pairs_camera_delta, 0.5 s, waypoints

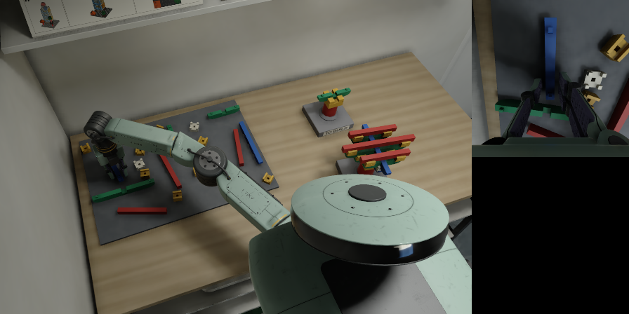R -409 50 1440, -1 58 82, 85 -42 31, 30. Base. Camera 1250, 1 -58 -81

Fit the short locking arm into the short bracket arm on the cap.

position x=+0 y=+2 z=+2 grip=-30
